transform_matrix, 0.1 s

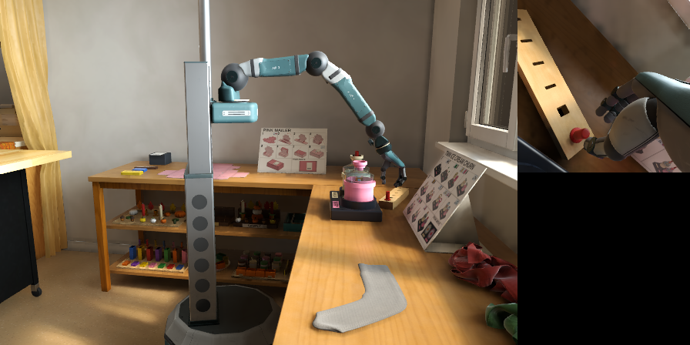R 694 -160 860, -17 5 -98, 95 -26 -18, 34, tips 15 22 124, 21 71 126, 4 72 125. Base. Camera -48 -1738 1224, 12 98 -19, 99 -12 -1
matrix: 0.268 0.948 -0.172 0.694 0.963 -0.263 0.048 -0.160 0.000 -0.178 -0.984 0.860; gripper: 0.034; thumb: 0.015 0.022 0.124; index: 0.021 0.071 0.126; middle: 0.004 0.072 0.125
base: 0.000 0.000 0.000

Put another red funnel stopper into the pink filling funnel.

matrix: 0.268 0.948 -0.170 0.694 0.963 -0.263 0.048 -0.160 0.001 -0.177 -0.984 0.857
